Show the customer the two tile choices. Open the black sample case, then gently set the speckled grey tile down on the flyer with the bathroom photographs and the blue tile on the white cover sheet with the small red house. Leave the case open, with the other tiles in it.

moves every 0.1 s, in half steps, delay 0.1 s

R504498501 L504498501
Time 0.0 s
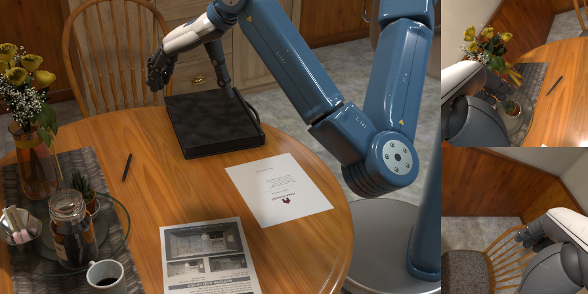C536 R450633702501600500408500539136t521485675i530648677m506649678r482650673l460647646e561621749 L480657530500600500592500462136t521515675i530352677m506351678r482350673l460353646e574667465

E490490
E465468
E436441
L504496501 E418424
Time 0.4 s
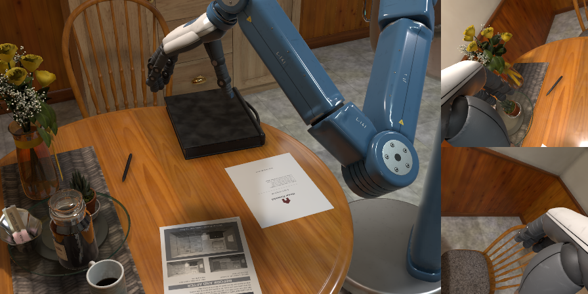C536 R450634702501600500408501539136t521485675i530648677m506649678r482650673l460647646e561621749 L480657530500600500592500462136t521515675i530352677m506351678r482350673l460353646e574667465

E421427
E446449
hold
hold
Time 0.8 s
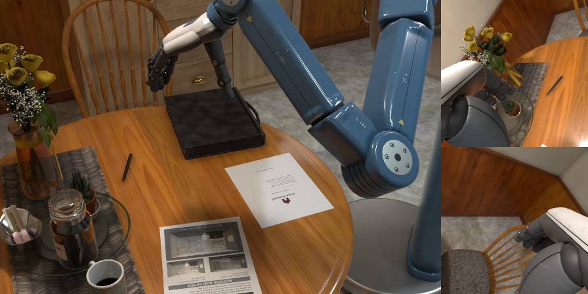C536 R450634702501600500408501539136t521485675i530648677m506649678r482650673l460647646e561621749 L480657530500600500592500462136t521515675i530352677m506351678r482350673l460353646e574667465

hold
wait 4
Li499500500m500509500r500502500
Li496500500m500537493r500528500l501511505
Li493500500m501572466r501573481l505550508
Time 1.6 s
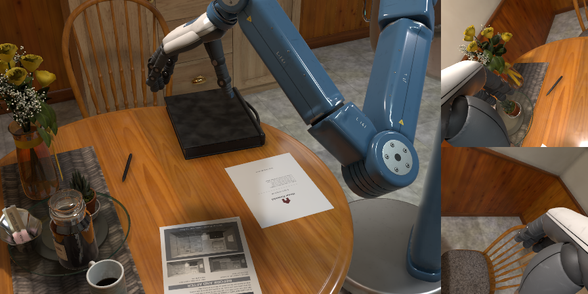C536 R450634702501600500408501539136t521485675i530648677m506649678r482650673l460647646e561621749 L480657530500600500592500462136t521515675i529351677m506357678r482352673l460353646e574667465

Li493500499m503573436r503587438l510585480
Lm503544443r503558426l509576439
Lm502514468r503520449l508537438
Lm500503490r501501484l501504463
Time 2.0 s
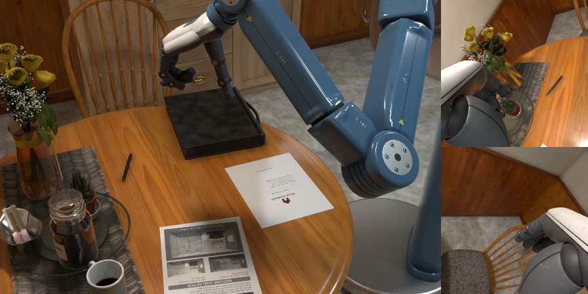C536 R450634702501600500408501539136t521485675i530648677m506649678r482650673l460647646e561621749 L480657530500600500592500462098t521516675i522356678m508437615r485443606l471445610e574667465

Lm500501493r500500497l500499487
L502500504t500498500i499500500r500499494l500500493
L500510520500496498500t500495501i500503500l500500496
L496524543499492494500t500492501i500507500
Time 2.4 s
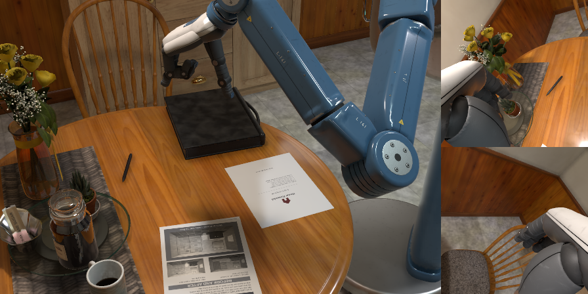C536 R450634702501600500408501539136t521485675i530648677m506649678r482650673l460647646e561621749 L480657531500600500592500462095t522514675i521357678m508438606r486443596l470445585e573667465

L491540565499486490500t500491501i500509500
L488550582499482488500t500490501i500509500
L487556590499482488500t500490500i500504500
L489552586501482490500t500490500i500504500
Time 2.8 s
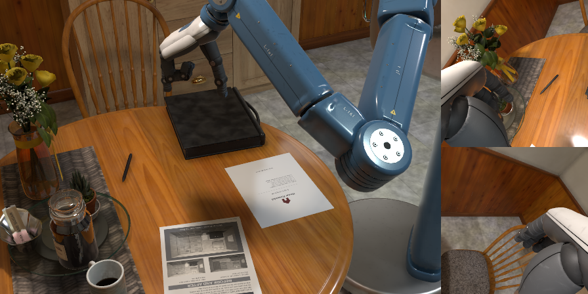C536 R450634702501600500408501539136t521485675i530648677m506649678r482650673l460647646e561621749 L478667545509600499596491472078t522503677i521368678m509438606r486443594l470445585e564654462

R504496502 L494536559501486494500t500496500i500504500
L499518532t500497500e479454496
L500510520504496502500t500494500i500506500m500500498r500500499l500500499
L502508518504496500500t499500500i500501500m500500499r499500500l501500500
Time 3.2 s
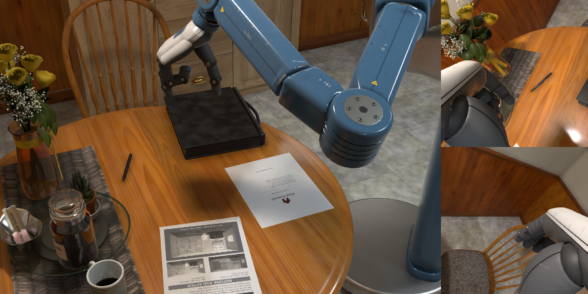C536 R450634702501600500408501539136t521485675i530648677m506649678r482650673l460647646e561621749 L476674556514599499597486480069t522496677i521373678m509438606r486443594l470445585e558641461

R504498502 L500508518502496498500t500498500i500502500r499500500l501500500
L500508520502496498500t500502500i500498500m500500501r500500501l500500501
L500508518502496500500
L500508516502496500500t500501500
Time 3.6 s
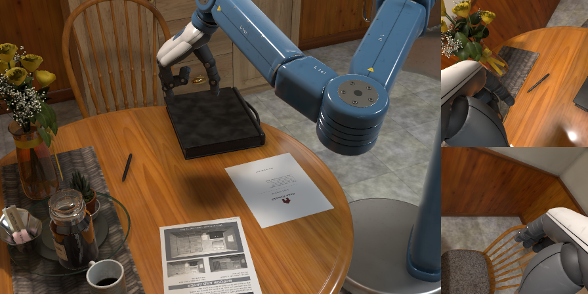C536 R450634702501600500408501539136t521485675i530648677m506649678r482650673l460647646e561621749 L475677560516599500597484483067t522494677i521374678m509438605r486443594l470445585e555632460

L501508514500496498500e481482506
L502510518500494498500r500500499e474516517
L499516528502494498500e465576536
L496522537502492496500
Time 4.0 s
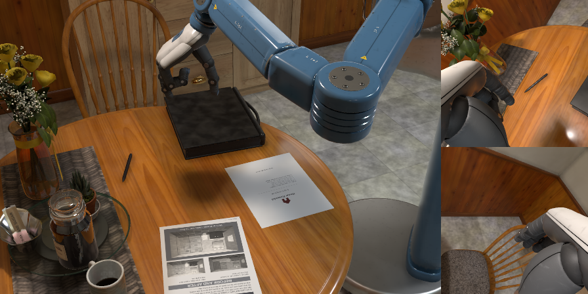C536 R451633702501600500408501539136t521485675i530648677m506649678r482650673l460647646e561621749 L474679564518598501598483487067t521494677i521373678m509438605r486443594l469445585e550634463

L495528545499492494500
L493528549499490494500
L492538563499488492500
L490550577499484488500
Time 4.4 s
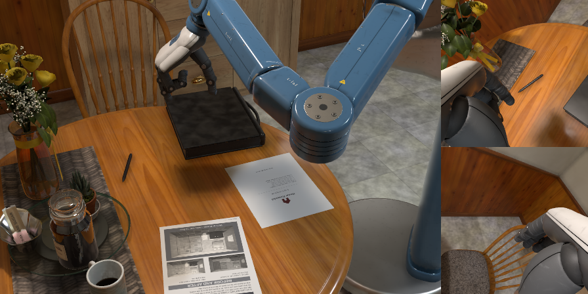C536 R450634702501600500408501539136t521485675i530648677m506649678r482650673l460647646e561621749 L473685573522598503597478493067t521494677i521373678m509438605r486443594l470445585e541653475

L489558588497482488500
L487560590497482488500
L489562588497482488500e449556596
L488564584499482488500e454532581
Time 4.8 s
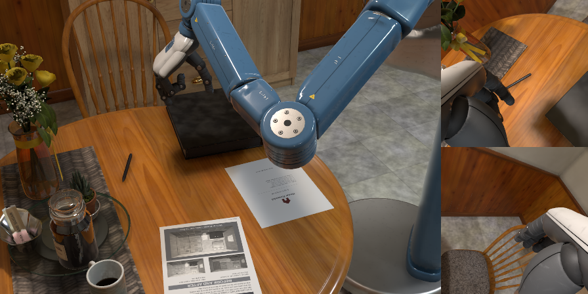C536 R450634702501600500408501539136t521485675i530648677m506649678r482650673l460647646e561621749 L470698590531595506595468506067t522494677i521373678m509438605r486443594l470445585e529669496

L488566580499482490500e462534578
L490570575499484490500
L491578571499486492500
L492580563499486494500
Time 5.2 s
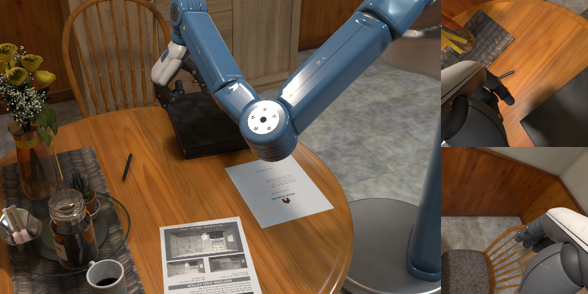C536 R450633702501600500408501539136t521485675i530648677m506649678r482650673l460647646e561621749 L467714609540591509589459518067t522494677i521373678m509438605r486443594l470445585e522677512

L497570549500488496500
L499552534500492498500
L500528518502494500500
hold
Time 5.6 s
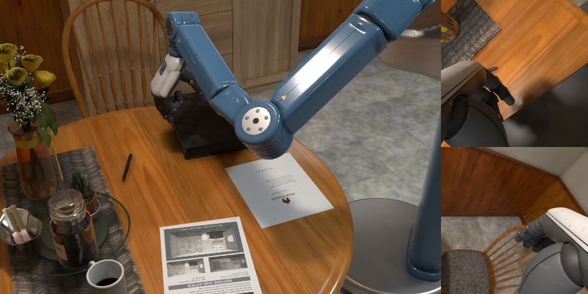C536 R450633702501600500408501539136t521485675i530648677m506649678r482650673l460647646e561621749 L466725617543590511586456524067t522494677i521373678m509438605r486443594l470445585e522683521

hold
hold
hold
hold
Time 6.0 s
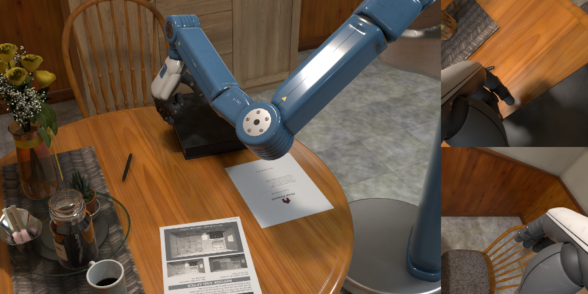C536 R450633702501600500408501539136t521485675i530648677m506649678r482650673l460647646e561621749 L466726617542590512586456524067t522494677i521373678m509438605r486443594l470445585e523683521

hold
L504496502
hold
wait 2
L495518509
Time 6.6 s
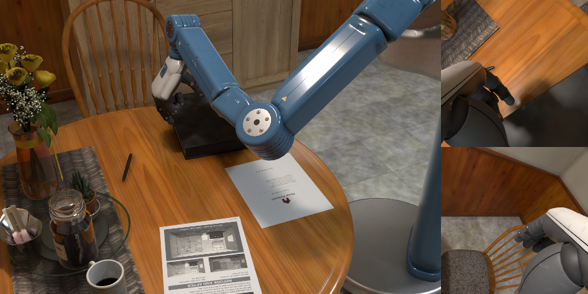C536 R450633702501600500408501539136t521485675i530648677m506649678r482650673l460647646e561621749 L466726617542590512586456524067t522494677i521373678m509438605r486443594l470445585e523683521

L487540515500502500500
L488550519
L488546517
L491540513
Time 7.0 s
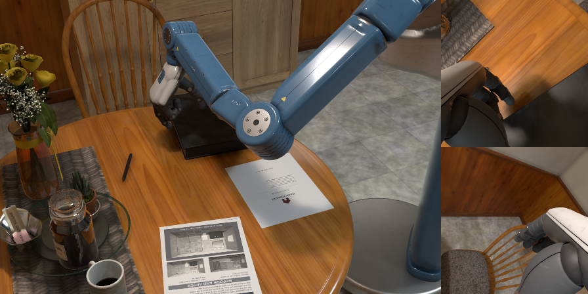C536 R450634702501600500408501539136t521485675i530648677m506649678r482650673l460647646e561621749 L463735620543589512586455523067t522494677i521373678m509438605r486443594l470445585e523686525

L495536511
L503532506
L511530505e505506506
L515524505
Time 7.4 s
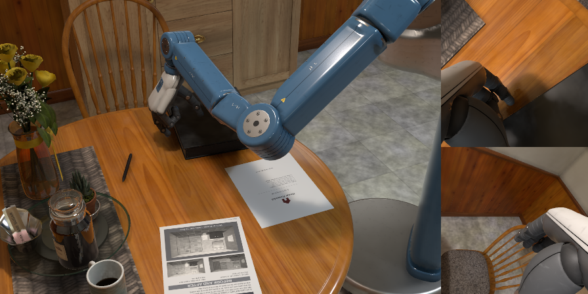C536 R450633702501600500408501539136t521485675i530648677m506649678r482650673l460647646e561621749 L462742622543590512586455523067t522494677i521373678m509438605r486443594l470445585e524688526

L517516504500500502500
L519506504
L519496504
L514486503
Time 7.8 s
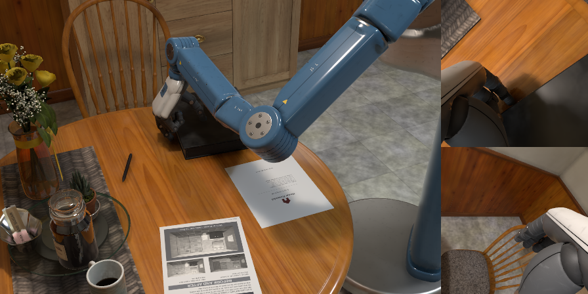C536 R450633702501600500408501539136t521485675i530648677m506649678r482650673l460647646e561621749 L465745622542590512587456523067t522494677i521373678m509438605r486443594l470445585e526689525

L506476503
L502470502
L504468502
L508464501
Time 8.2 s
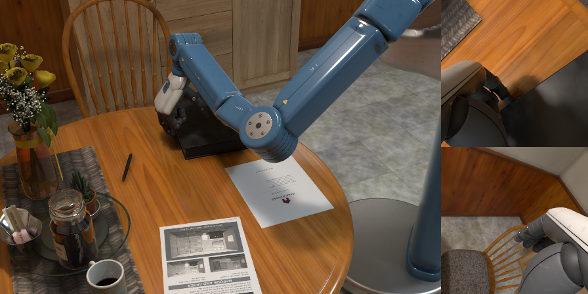C536 R450633702501600500408501539136t521485675i530648677m506649678r482650673l460647646e561621749 L466740623542590512587456524068t521494677i521373678m509438605r486443594l470445585e525688525

L513458505
L517452504
L523442506
L529430507e479480508
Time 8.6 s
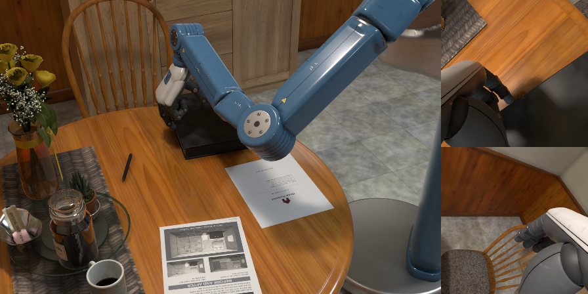C536 R450633702501600500408501539136t521485675i530648677m506649678r482650673l460647646e561621749 L469730623542590512587457524068t521494677i521373678m509438605r486443594l470445585e523687525

L533418511e462452498
L537406510e446422487
L543400512e442404486
L552400513e445400490
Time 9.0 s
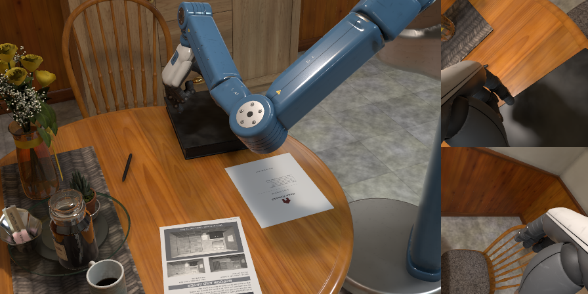C536 R450633702501600500408501539136t521485675i530648677m506649678r482650673l460647646e561621749 L477713626541591512587457524068t522494677i521373678m509438605r486443594l470445585e515673521

L560404514e449402493
L570412517e453404497
L578418520500502496500e456404506
L585428522e461408514
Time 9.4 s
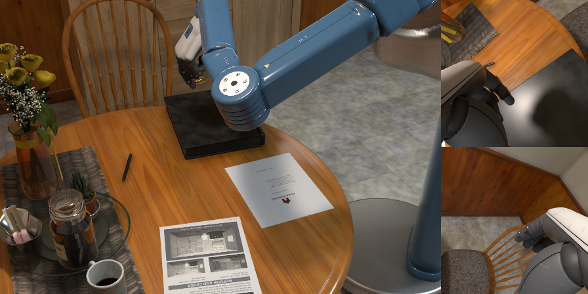C536 R450633702501600500408501539136t521485675i530648677m506649678r482650673l460647646e561621749 L491695629540591512588458524068t522494677i521373678m509438605r486443594l470445585e506653519

L591436525e464410520
R504498502 L597446526e464406526
L601454526e467406533
L603466528e470408541
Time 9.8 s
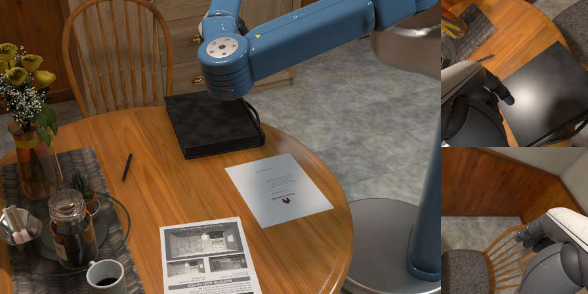C536 R450634702501600500408501539136t521485675i530648677m506649678r482650673l460647646e561621749 L510684634540591512588458524068t522494677i521373678m509438605r486443594l470445585e499634524

L601476526e475418549
L593488523e481448554
L583494522e483462550
L572502519e487466552
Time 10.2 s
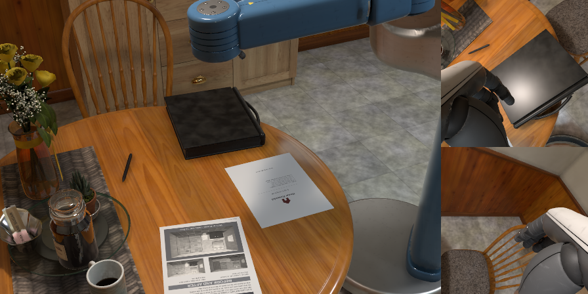C536 R451633702501600500408501539136t521485675i530648677m506649678r482650673l460647646e561621749 L527681639541591512587458524068t522494677i521373678m509438605r486443594l470445585e494620534

L562504516e488478543
L552504515
L543506512
L525502508
